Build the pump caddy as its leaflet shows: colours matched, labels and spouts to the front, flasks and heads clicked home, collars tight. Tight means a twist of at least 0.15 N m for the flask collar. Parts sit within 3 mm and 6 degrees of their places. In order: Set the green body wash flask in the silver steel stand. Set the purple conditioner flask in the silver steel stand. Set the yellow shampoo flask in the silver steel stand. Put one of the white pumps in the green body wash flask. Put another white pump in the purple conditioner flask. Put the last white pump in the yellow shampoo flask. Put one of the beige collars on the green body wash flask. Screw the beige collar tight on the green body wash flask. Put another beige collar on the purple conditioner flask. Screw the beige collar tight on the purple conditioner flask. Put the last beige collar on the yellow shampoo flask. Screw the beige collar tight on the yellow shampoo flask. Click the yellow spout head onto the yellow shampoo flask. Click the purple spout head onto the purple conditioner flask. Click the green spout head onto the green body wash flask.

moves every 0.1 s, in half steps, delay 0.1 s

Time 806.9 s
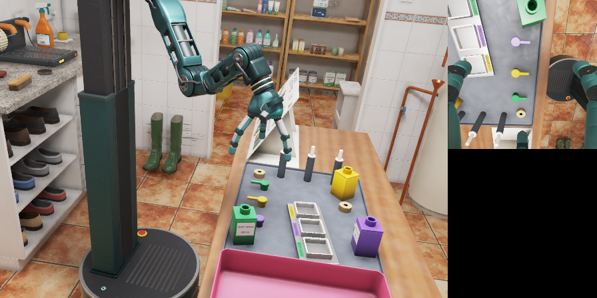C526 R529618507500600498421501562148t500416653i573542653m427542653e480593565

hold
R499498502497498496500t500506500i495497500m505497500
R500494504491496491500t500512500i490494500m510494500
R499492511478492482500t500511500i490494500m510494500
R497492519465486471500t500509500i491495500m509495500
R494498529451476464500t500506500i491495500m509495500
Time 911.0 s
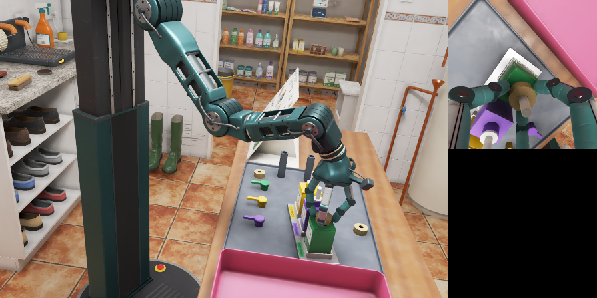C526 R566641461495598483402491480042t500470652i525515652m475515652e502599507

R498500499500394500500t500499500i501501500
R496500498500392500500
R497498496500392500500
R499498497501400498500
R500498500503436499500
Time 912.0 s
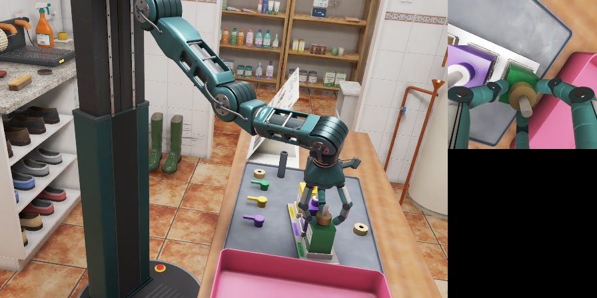C526 R566641461515598490488491401045t500469652i527515652m473515652e507583495

R502500501500522500500t500508500i494496500m506496500
R502500501500546500500t500511500i490494500m509495500
R502500501500572500500t500510500i491495500m509495500
R502502501500592500500t500501499i497498499m503498499
R502502501500602500500t500504497i493496496m507496496
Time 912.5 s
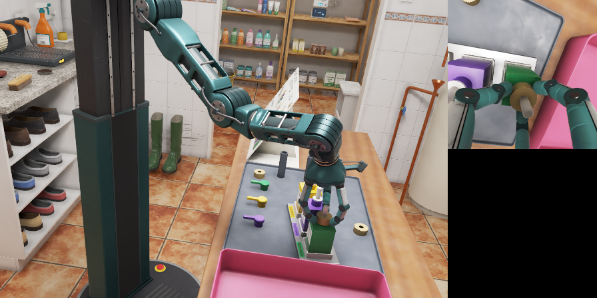C526 R566641461510598486458491410034t500476653i522513653m477513653e505589498

R502502501501606498500t500507496i490494494m510494494
R502502501501608498500
R504500502500608500500i491495496m509495496
R503500499500606500500
R503500499498606499500
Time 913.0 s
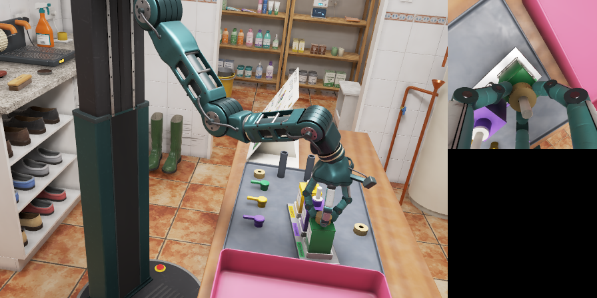C526 R566641461495599484402491480033t500475652i521512652m478513652e502598507

R503500499498600499500
R503500499498564499500
R502500501498526499500
hold
hold
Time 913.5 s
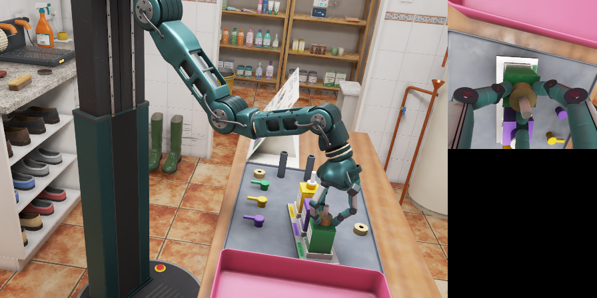C526 R567641461487599490411492545033t500475652i521512652m478513652e505598510

R500500500500498500500t500505498i494496497m506496497
R500500500500496500500t500502499i498499499m502499499
R500500500500492500500t500499500i501500500m499500500
R498500499500486500500t500499500
R497498501500458500500t500498500i501501500m499501500
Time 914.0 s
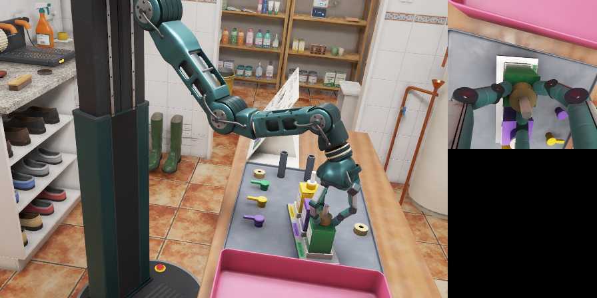C526 R567641461487599490410493543035t500474652i522513652m477513652e505598510

R497500501499426502500t500497500i502501500m498501500
R497500501499406502500t500496500i503502500m497502500
R497500501500396500500
R498500499500394500500i502501500
R498500499500392500500
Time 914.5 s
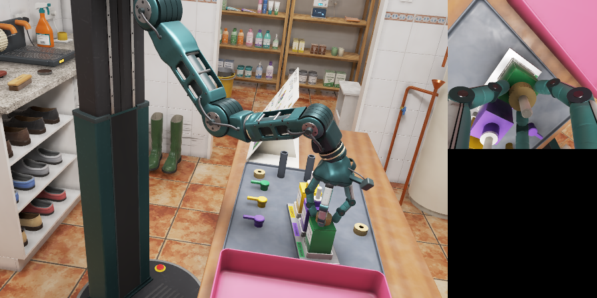C526 R566641461495598483402491481043t500470652i525515652m474515652e502599507

R498500499502392501500i501501500
R497500496502394501500
R499498497500394500500t500499500
R499498497500400500500
R500498500502436501500
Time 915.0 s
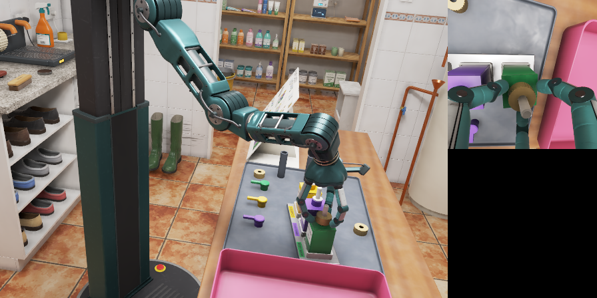C526 R566641461511598485460491409045t500469652i527516652m474515652e504589498

R499498502502474501500
R499500502500496500500
hold
hold
hold
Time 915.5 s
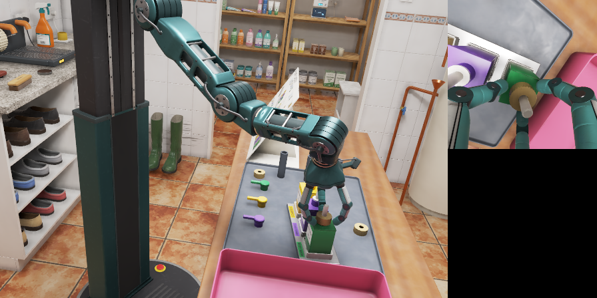C526 R566641461515598490487491401046t500468652i527516652m474515652e507583495

hold
R501500498
R502500496
hold
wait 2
R499500502500508500500t500505500i495497500m504498500
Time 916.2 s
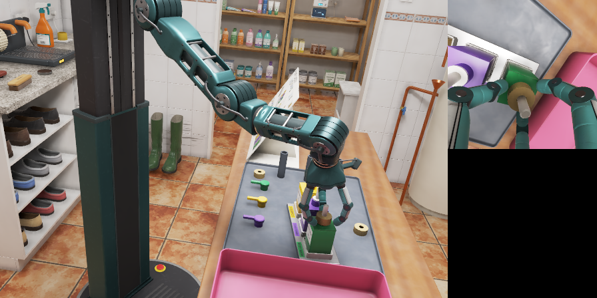C526 R566641461515598489487491401046t500468652i527516652m474515652e507582494

R499500502500520500500t500511500i491495500m509495500
R502502501500546500500t500512500i490494500m509495500
R502500501500572500500t500501499i498499499m502499499
R501502503500592500500t500503498i494497497m506497497
R502502501500604500500t500506496i490494494m510494495
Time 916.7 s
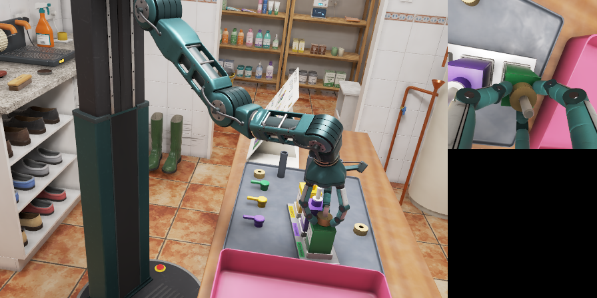C526 R566641461511598486458491410035t500475653i522513654m477513653e505589498

R504502502501608498500t500508496
R504500502501606498500t500508497
R502500501500606500500
R503500499500608500500t500507498
R503500499498608499500
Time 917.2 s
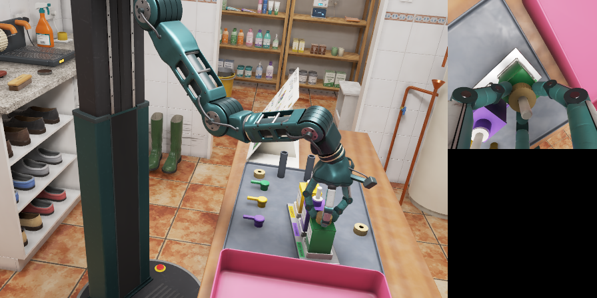C526 R566641461495599484402491480034t500475652i521512652m478513652e502598507

R503500499498600499500
R503498499498564499500
hold
R500500500
R500500500500500500500
